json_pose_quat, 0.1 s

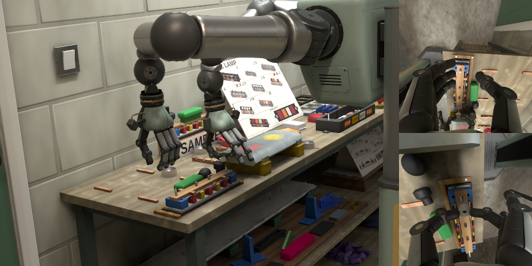R 390 131 87, -15 1 -99, -99 3 15, 16, tips 0 -19 129, 23 78 145, 0 15 130, -23 78 145. L 407 399 157, 1 -2 -100, 100 -1 1, 38, tips 0 29 145, 23 -27 147, 0 -27 147, -23 -26 146. Base. Camera -564 1457 585, 60 -76 -25, -80 -60 -6
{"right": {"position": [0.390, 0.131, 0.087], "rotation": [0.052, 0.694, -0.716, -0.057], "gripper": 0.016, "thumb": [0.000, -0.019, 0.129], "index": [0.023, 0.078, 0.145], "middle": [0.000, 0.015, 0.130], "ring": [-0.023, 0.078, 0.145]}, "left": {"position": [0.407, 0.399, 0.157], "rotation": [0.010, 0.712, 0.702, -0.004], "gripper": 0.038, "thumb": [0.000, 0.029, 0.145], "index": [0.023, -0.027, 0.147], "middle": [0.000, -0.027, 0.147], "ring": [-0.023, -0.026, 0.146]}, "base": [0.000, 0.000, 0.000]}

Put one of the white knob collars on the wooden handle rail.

{"right": {"position": [0.390, 0.130, 0.087], "gripper": 0.001, "thumb": [0.000, -0.016, 0.127], "middle": [0.000, 0.008, 0.126], "ring": [-0.023, 0.079, 0.145]}, "left": {"rotation": [0.009, 0.712, 0.702, -0.003], "index": [0.023, -0.028, 0.147], "ring": [-0.023, -0.027, 0.146]}}
